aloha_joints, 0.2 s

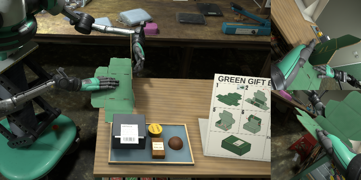R joints 41 37 -63 113 25 -36 22, 468 45 771, 25 29 -92, 60 70 39, 30, tips 56 104 74, 26 143 97, 3 153 102, -18 145 97, -40 122 85. L joints 37 36 -14 75 112 -76 21, 547 175 905, -38 -92 -9, -90 34 28, 0, tips 55 -104 74, 21 -106 124, 4 -107 125, -12 -107 121, -36 -113 96. Torso joints 203. Base. Camera 976 -828 1639, -27 72 -64, 92 39 6
[0.653, 0.627, -0.239, 1.309, 1.961, -1.328, 0.370, 0.00, 0.055, -0.104, 0.074, 0.021, -0.106, 0.124, 0.004, -0.107, 0.125, -0.012, -0.107, 0.121, -0.036, -0.113, 0.096, 0.718, 0.650, -1.096, 1.968, 0.434, -0.625, 0.392, 0.31, 0.056, 0.104, 0.074, 0.026, 0.143, 0.097, 0.003, 0.153, 0.102, -0.018, 0.145, 0.097, -0.040, 0.122, 0.085, 0.203, 0.000, 0.000, 0.000]

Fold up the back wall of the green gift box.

[0.656, 0.646, -0.262, 1.376, 1.896, -1.317, 0.285, 0.01, 0.055, -0.104, 0.074, 0.021, -0.107, 0.124, 0.004, -0.106, 0.126, -0.013, -0.107, 0.121, -0.036, -0.115, 0.094, 0.756, 0.630, -1.124, 1.937, 0.484, -0.678, 0.372, 0.15, 0.056, 0.104, 0.074, 0.027, 0.141, 0.099, 0.005, 0.140, 0.114, -0.018, 0.143, 0.100, -0.039, 0.122, 0.086, 0.203, 0.000, 0.000, 0.000]
